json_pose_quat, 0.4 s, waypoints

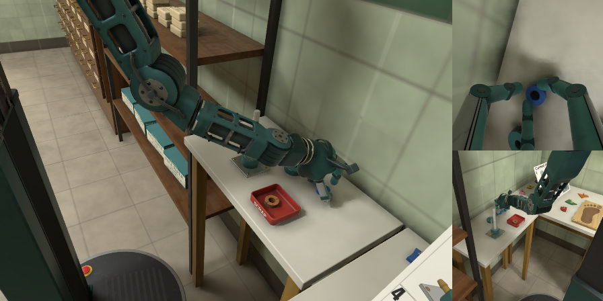R 615 -155 21, 55 -1 -84, -84 1 -55, 31, tips 0 -18 148, 23 13 151, -23 13 151. Base. Camera 138 -617 558, 30 75 -60, 94 -33 6
{"arm": {"position": [0.615, -0.155, 0.021], "rotation": [0.200, -0.675, 0.680, -0.203], "gripper": 0.031, "thumb": [0.000, -0.018, 0.148], "index": [0.023, 0.013, 0.151], "middle": [-0.023, 0.013, 0.151]}, "base": [0.000, 0.000, 0.000]}

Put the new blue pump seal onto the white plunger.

{"arm": {"position": [0.610, -0.148, 0.083], "gripper": 0.015, "thumb": [0.000, -0.016, 0.147], "index": [0.009, 0.005, 0.145], "middle": [-0.009, 0.005, 0.145]}}
